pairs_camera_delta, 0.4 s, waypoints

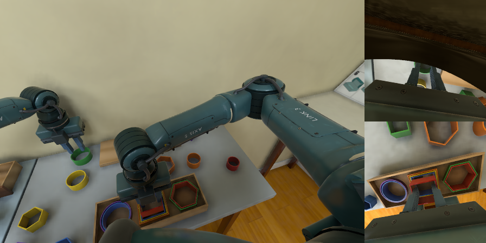R -84 206 421, 0 75 66, 95 -21 24, 33. L -372 94 560, 0 73 69, 95 -22 24, 26. Base. Camera 502, 0 -75 -66

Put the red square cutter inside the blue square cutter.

R: position x=+0 y=+2 z=+3 rotation rx=+0.0 ry=+0.0 rz=+0.1 grip=+4 | L: position x=+1 y=+1 z=+1 rotation rx=+0.1 ry=-0.1 rz=+0.0 | base forward=+0 left=+0 turn_left=+0.0
